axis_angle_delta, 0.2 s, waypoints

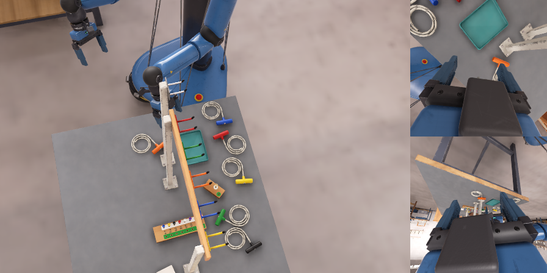R 462 -145 211, 27 50 -82, -96 18 -21, 94. L 482 226 104, 15 44 -89, 99 -6 13, 94. Base. Camera 1068 628 1804, -33 -13 -94, -53 85 6

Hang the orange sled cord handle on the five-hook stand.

right position: 0.0 0.0 0.0; rotation: -0.22 0.52 0.82 0.1
left position: 4.7 -1.2 0.0; rotation: 0.65 0.33 -0.68 9.5
base: 0.0 0.0 0.0
